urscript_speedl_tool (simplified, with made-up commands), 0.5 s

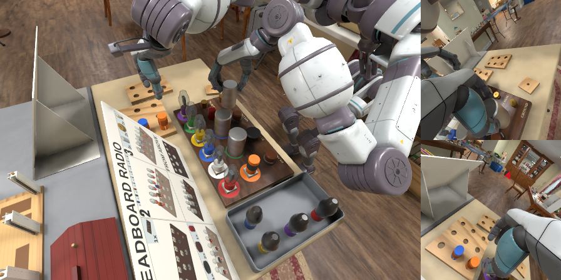R -164 367 496, 0 100 1, -53 0 85, 47, tips 22 24 153, 30 91 155, 5 92 155. L 71 421 582, 1 100 0, 99 -1 -15, 44, tips 21 -25 153, 31 -89 154, 5 -90 155. Camera 562, 1 78 63, 100 -1 0

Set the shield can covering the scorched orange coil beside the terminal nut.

right: speedl(in_tool([0.000, 0.000, 0.000, 0.00, 0.00, 0.00]), a=5)
right: rq_move(154)
right: set_thumb([0.000, 0.000, 0.000])
right: set_index([0.000, 0.000, 0.000])
right: set_middle([0.000, 0.000, 0.000])
left: speedl(in_tool([0.003, 0.000, 0.048, 0.00, 0.00, 0.00]), a=5)
left: rq_move(192)
left: set_thumb([0.000, 0.000, 0.000])
left: set_index([0.000, 0.000, 0.000])
left: set_middle([0.000, 0.000, 0.000])
